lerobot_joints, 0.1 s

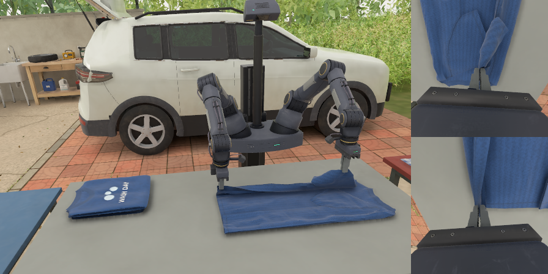R joints 10 51 -1 73 -23 65 -88, 534 -304 65, -19 0 -98, 98 0 -19, 4. L joints -4 50 -5 67 -18 64 -80, 598 211 131, 0 0 -100, -100 -1 0, 2. Torso joints 530. Base. Camera 1630 -439 747, -92 7 -38, 9 99 -5
{"right_j1.pos": 9.9, "right_j2.pos": 50.8, "right_j3.pos": -0.9, "right_j4.pos": 73.0, "right_j5.pos": -22.8, "right_j6.pos": 65.5, "right_j7.pos": -87.6, "right_grip.pos": 3, "left_j1.pos": -4.3, "left_j2.pos": 50.0, "left_j3.pos": -4.9, "left_j4.pos": 67.4, "left_j5.pos": -18.0, "left_j6.pos": 64.3, "left_j7.pos": -80.3, "left_grip.pos": 2, "t1.pos": 529.6, "forward.pos": 0.0, "left.pos": 0.0, "turn_left.pos": 0.0}

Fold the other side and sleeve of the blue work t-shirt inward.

{"right_j1.pos": 10.0, "right_j2.pos": 52.9, "right_j3.pos": -0.8, "right_j4.pos": 69.8, "right_j5.pos": -22.6, "right_j6.pos": 67.3, "right_j7.pos": -88.0, "right_grip.pos": 5, "left_j1.pos": -3.4, "left_j2.pos": 54.4, "left_j3.pos": -4.6, "left_j4.pos": 61.8, "left_j5.pos": -17.9, "left_j6.pos": 65.0, "left_j7.pos": -81.2, "left_grip.pos": 0, "t1.pos": 529.6, "forward.pos": -0.1, "left.pos": 0.1, "turn_left.pos": 0.0}
